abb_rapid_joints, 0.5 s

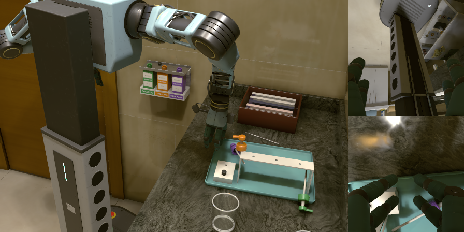R joints 58 117 -112 135 -116 49 -170, 156 -413 890, -8 3 -100, 96 26 -7, 22, tips 19 -19 131, 19 19 131, -19 19 131, -19 -19 131. L joints -40 40 10 137 -112 106 -31, 155 227 924, -41 -39 -83, 54 -83 12, 112, tips 19 66 131, 19 -66 131, -19 -66 131, -19 66 131. Torso joints 803. Base. Camera -816 -959 1644, 69 51 -51, 60 -80 1
T_ROB_R: MoveAbsJ [58.1,116.6,-111.8,134.6,-115.8,49.0,-170.5], vmax, fine, tool0;
T_ROB_R: g_MoveTo 21.9;
T_ROB_R: Set_thumb [18.5,-19.1,131.2];
T_ROB_R: Set_index [18.6,19.0,131.0];
T_ROB_R: Set_middle [-18.6,19.0,130.7];
T_ROB_R: Set_ring [-18.6,-18.7,131.0];
T_ROB_L: MoveAbsJ [-40.4,39.7,9.5,137.1,-111.6,105.6,-31.4], vmax, fine, tool0;
T_ROB_L: g_MoveTo 111.7;
T_ROB_L: Set_thumb [18.6,66.1,131.0];
T_ROB_L: Set_index [18.6,-66.1,131.0];
T_ROB_L: Set_middle [-18.6,-66.1,131.0];
T_ROB_L: Set_ring [-18.6,66.1,131.0];
Set_torso [802.6];
Set_base [0.0,0.0,0.0];

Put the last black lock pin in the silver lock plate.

T_ROB_R: MoveAbsJ [39.3,126.1,-116.0,130.2,-136.3,21.0,-169.1], vmax, fine, tool0;
T_ROB_R: g_MoveTo 22.2;
T_ROB_R: Set_thumb [18.5,-18.7,131.3];
T_ROB_R: Set_index [18.6,19.4,131.0];
T_ROB_R: Set_middle [-18.6,19.3,130.8];
T_ROB_L: MoveAbsJ [-40.3,39.7,9.5,137.1,-111.7,105.6,-31.3], vmax, fine, tool0;
Set_base [0.0,0.1,0.0];
